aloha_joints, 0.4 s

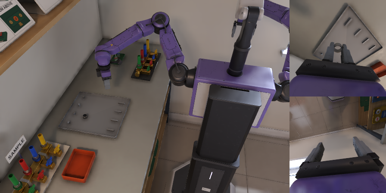R joints 136 10 54 68 106 107 -171, 544 -59 291, 0 0 -100, 0 100 0, 94. L joints 128 24 -97 112 84 -82 13, 71 644 139, 0 1 -100, -85 -53 0, 25. Torso joints 736. Base. Camera -910 156 1046, 71 19 -68, 26 -97 -1
[2.238, 0.415, -1.694, 1.952, 1.457, -1.428, 0.230, 0.27, 2.366, 0.174, 0.947, 1.191, 1.848, 1.874, -2.992, 1.00, 0.736, 0.000, 0.000, 0.000]

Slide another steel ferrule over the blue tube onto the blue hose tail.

[2.207, 0.147, -1.575, 1.965, 1.443, -1.501, 0.543, 0.00, 2.366, 0.175, 0.948, 1.192, 1.848, 1.873, -2.991, 1.00, 0.736, 0.000, 0.000, 0.000]
